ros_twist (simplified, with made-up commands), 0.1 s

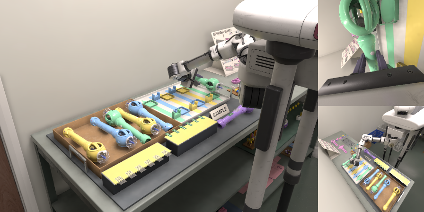R 760 -361 85, 1 -90 -44, 0 44 -90, 30. Base. Camera -133 776 663, 65 -61 -46, -68 -73 0

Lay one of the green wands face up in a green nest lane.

twist: {linear: {x: 0.002, y: -0.005, z: -0.003}, angular: {x: 0.00, y: 0.00, z: 0.00}}
gripper: {position: 0.018}
cmd_vel: {linear: {x: 0.000, y: 0.000}, angular: {z: 0.00}}
